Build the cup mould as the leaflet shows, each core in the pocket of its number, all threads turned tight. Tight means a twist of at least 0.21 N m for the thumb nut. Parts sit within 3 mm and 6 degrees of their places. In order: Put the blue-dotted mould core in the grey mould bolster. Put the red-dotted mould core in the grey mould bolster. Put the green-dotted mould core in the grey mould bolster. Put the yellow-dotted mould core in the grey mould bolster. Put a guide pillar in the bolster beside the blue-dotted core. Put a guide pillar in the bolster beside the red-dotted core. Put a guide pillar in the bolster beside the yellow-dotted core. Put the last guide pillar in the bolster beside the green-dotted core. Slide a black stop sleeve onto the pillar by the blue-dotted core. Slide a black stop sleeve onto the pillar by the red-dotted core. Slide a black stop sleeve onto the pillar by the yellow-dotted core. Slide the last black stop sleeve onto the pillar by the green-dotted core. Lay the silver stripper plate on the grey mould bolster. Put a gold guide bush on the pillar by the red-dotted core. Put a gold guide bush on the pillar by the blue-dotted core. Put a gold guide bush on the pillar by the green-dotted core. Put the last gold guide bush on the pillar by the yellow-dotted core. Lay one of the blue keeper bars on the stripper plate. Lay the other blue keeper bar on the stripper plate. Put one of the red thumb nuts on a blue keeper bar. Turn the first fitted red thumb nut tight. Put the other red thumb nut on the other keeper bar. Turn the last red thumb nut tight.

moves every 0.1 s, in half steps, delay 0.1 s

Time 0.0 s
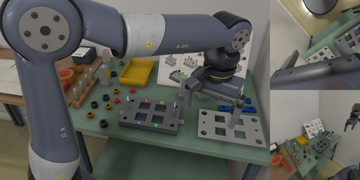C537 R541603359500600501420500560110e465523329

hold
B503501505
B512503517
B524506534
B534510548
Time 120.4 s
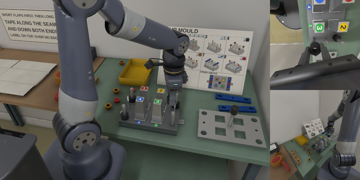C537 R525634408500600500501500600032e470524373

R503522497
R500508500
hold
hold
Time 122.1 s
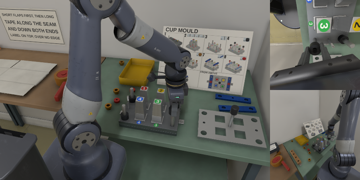C537 R526643407500600500501500600032e475526376

hold
hold
R500514500
R500530500
R500548500
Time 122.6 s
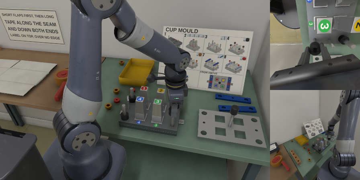C537 R526646407500600500501500600032e477527377

R500558500
R500554500
R499542499
R499528499
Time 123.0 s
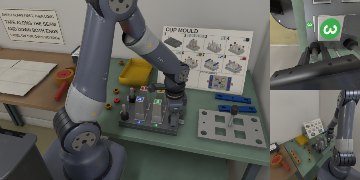C537 R527657407500600500501500600032e485531382

R500514500
R500504500
hold
hold
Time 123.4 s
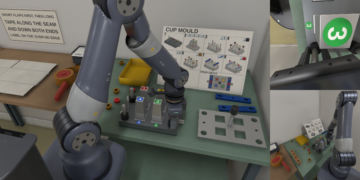C537 R526660407500600500501500600032e487531383

R500502500500500500511
hold
hold
hold
R499488499
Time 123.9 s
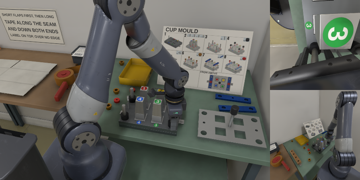C537 R527661407500600500501500600043e487531383

R499468499
R500442500
R500418500
R514410499
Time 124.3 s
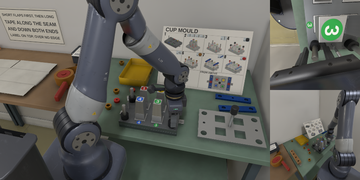C537 R527651407500600500501500600043e479527378

R537420499
R565444500
R589470501
R603486500
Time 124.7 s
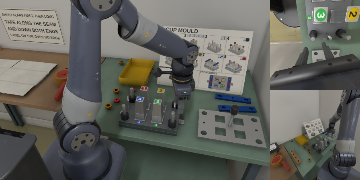C537 R534637407501600500500500600043e476526375

R606490500
R603490500
R606488500500500500500
R603488500
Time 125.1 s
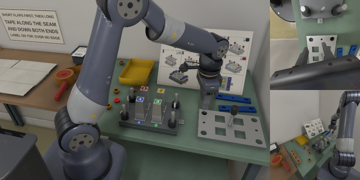C537 R557634408500600500500500600043e491532379

R603490500
R592494501
R574504500
R545510501
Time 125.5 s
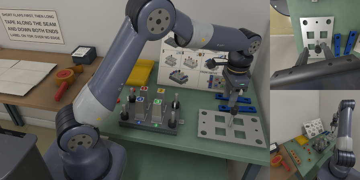C537 R580632408499600500500500600043e508544381

R520514499
R503510500
hold
hold
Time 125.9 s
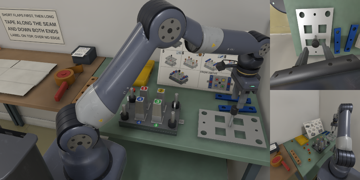C537 R585635408500600500500500600043e511547382

hold
hold
hold
R497498500
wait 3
R499516501
R500536503
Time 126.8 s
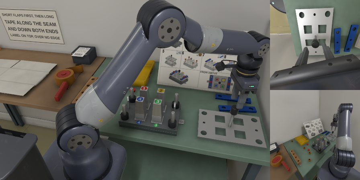C537 R585635408500600500500500600043e511547382

R499548501
R499548499
R499536499
R499522499
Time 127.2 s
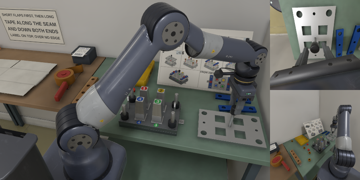C537 R585645409500600500500500600043e514550383

hold
hold
R499498499500500500460
R499500499500500500460
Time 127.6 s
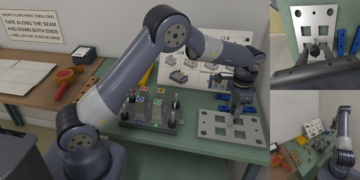C537 R585647409500600500500500600043e514551383

R497500500500500500460
R497498500500500500466
hold
hold
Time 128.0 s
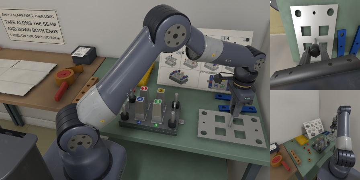C537 R585647408500600500500500600027e514551383

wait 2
R497478500
R497454500
R494428503
R486412503
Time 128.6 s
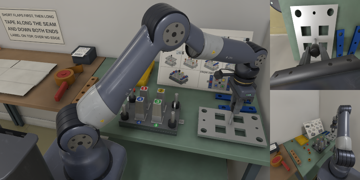C537 R584640409499600500500500600027e512548383

R473408505
R459410509
R441416514
R427420517
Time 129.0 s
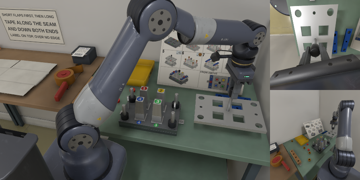C537 R578625410499600500500500600027e505542381

R412430519
R403442522
R396454524
R395466525
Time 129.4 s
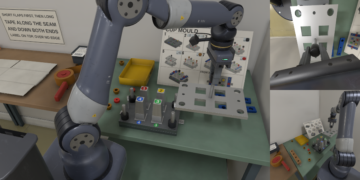C537 R556611416500600500500500600027e484529378

R391478527500500500500
R391484527
R389488526
R389488526
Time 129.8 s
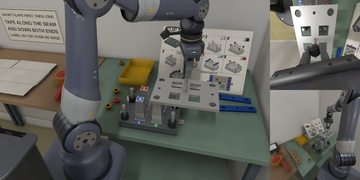C537 R532608421500600500501500600027e468523374

R392490526500500500500
R395490525
R413496520
R436504517
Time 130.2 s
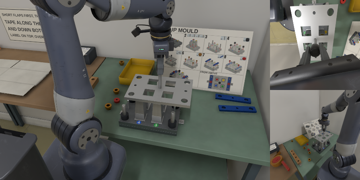C537 R510608426500600500501500600027e456521368

R464510510
R487510505
R500504500
hold
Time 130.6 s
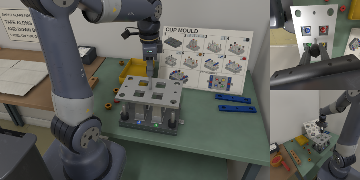C537 R505611428500600500501500600027e455521367

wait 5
R501494499
hold
hold
hold
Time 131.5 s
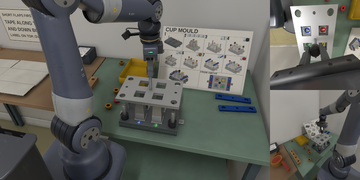C537 R506611427500600500501500600027e455521367

R501506499
R501520499
R499526499
R499524499
R499522499
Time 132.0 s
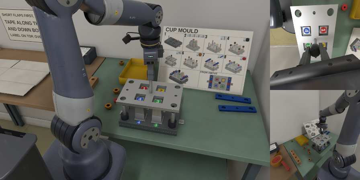C537 R506617428500600500501500600027e457522369

R500522497
R501516499
R501510499
R499502499
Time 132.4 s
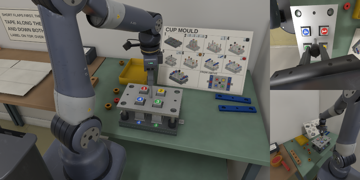C537 R506622427500600500501500600027e459522371

hold
hold
hold
R500510500
R500528500
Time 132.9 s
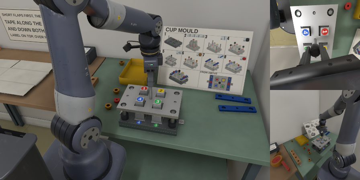C537 R506623427500600500501500600027e459522372

R499538499
R499536499
R500524497
R500512497
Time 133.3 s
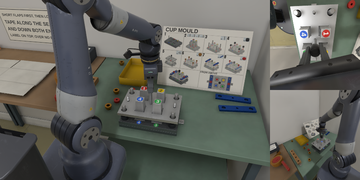C537 R506632428500600500501500600027e463523376

hold
R499496499
hold
hold
R500502497500498500510
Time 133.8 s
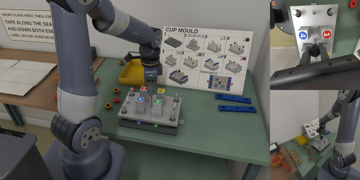C537 R506634428500600500501500600027e463523376

hold
R500502500500500500500
R500500500
R500496500
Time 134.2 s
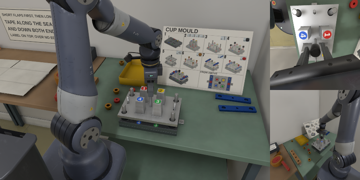C537 R506634428500600500501500600037e463523377

R500480497
R499460499500500500509
R489436503
R475430510500498500500
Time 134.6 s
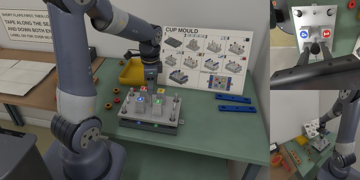C537 R505628427500600500501500600044e460522373

R451472518500496500500
R430526525500494500500
R421556530500494500500
R420562527500494500500
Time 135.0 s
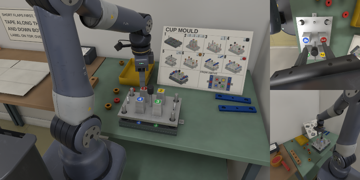C537 R493626432500600500497500600046e456522372

R423562527500494500500
R423562527501494501500
R423562527501494501500
R423564527500494503500
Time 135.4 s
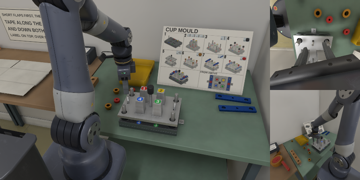C537 R476639438500600500493500600046e456523381

R425564529500494503500
R427562526501494501500
R440556521
R461546513500496500500
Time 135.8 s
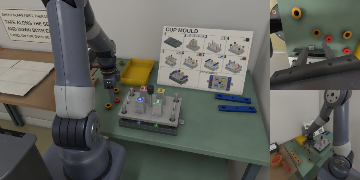C537 R460653443500600500489500599046e454527395

R480534506
R494520503501500501500
hold
hold
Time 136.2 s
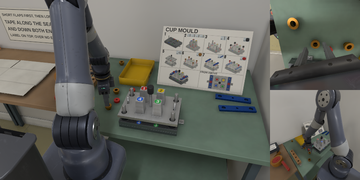C537 R456659445500600500488500599046e453530400

hold
R503512497
R503524497
R501528499
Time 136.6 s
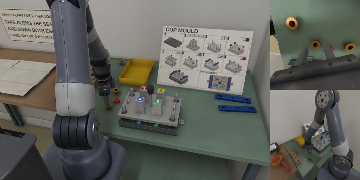C537 R457662445500600500488500599046e454531402

R501526499
R501518499
R501510499
R500504500
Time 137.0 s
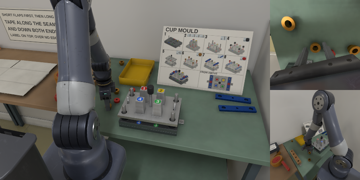C537 R457666445500600500488500599046e454533406

hold
hold
R501500499500500500460
R501500499500500500460
R501500499500500500460
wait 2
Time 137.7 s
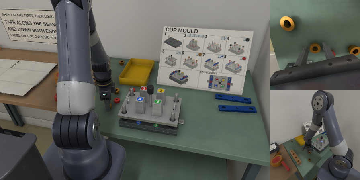C537 R457667445500600500488500599043e454533406

R501498499500500500461
hold
hold
hold
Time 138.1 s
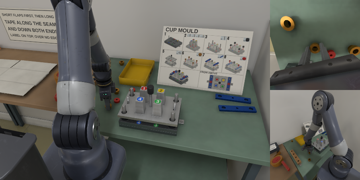C537 R457667445500600500488500599029e454533406

hold
R499480499
R499458499
R501442499
R506434500500498500500
R518430501500492500500
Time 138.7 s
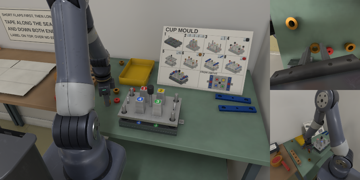C537 R457657445500600500487500599029e453528396

R535430503500486500500
R558438505500476500500
R577444508500468500500
R587450506499464499500
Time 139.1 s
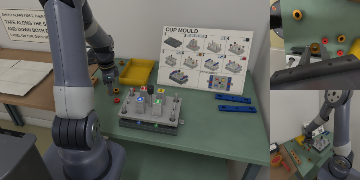C537 R466643446500600500474500596029e456525387

R587456506499464499500
R571470506499470499500
R555484505500478500500
R531500502501488499500
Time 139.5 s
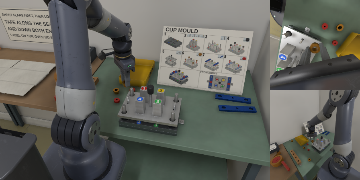C537 R483635448500600500451500587029e460525386

R511510500
R501510499
hold
hold
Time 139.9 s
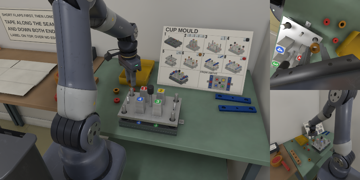C537 R486636448500600500448500586029e461525387

hold
R500508500
R500516500500498500500
R499518499
R499516499
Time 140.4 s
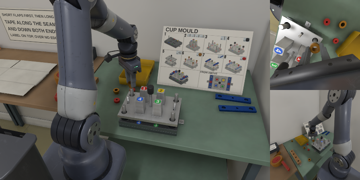C537 R485639448500600500448500585029e461526388

R500512500
R501508499
R501504499
hold
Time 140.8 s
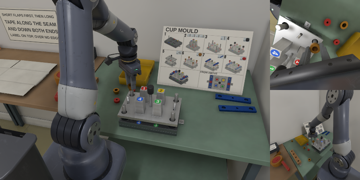C537 R485641448500600500448500585029e462526390

hold
hold
R499518499
R499536499
R500536500
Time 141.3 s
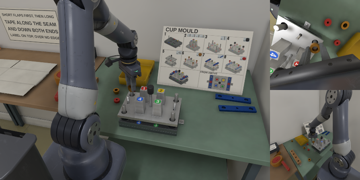C537 R485646448500600500448500585029e463527392

R501526499500502500500
R501516499500516500500
R500510497500530500500
R500504500500536500500
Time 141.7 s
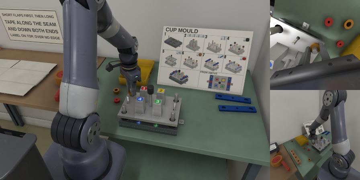C537 R485650448500600500458500591029e464529396

R500502500500536500500
R500502500500536500500
R500502497501534501500
R500504497501522501500
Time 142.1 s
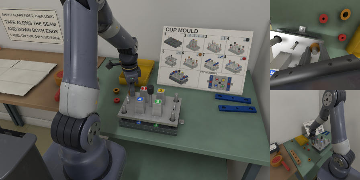C537 R485650448500600500483500599028e464529396

R501508499500508500500
hold
hold
R499514499
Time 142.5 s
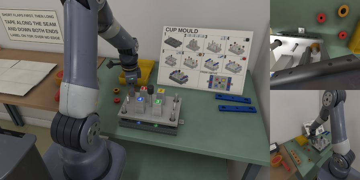C537 R485651448500600500487500599028e465529396

R499522499
R500526497
R500526497
R500524497
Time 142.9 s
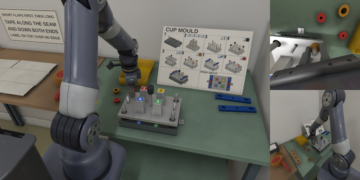C537 R485652448500600500487500599028e465530397

hold
hold
R500524497
R500530497
hold
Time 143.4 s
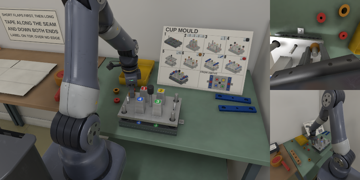C537 R485653448500600501487500599029e465530398

hold
R499514499
R499504499
R499502499
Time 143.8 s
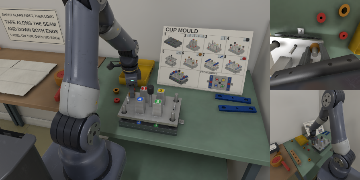C537 R485653448500600500487500599028e465530397

R499502499500498500512
hold
hold
hold
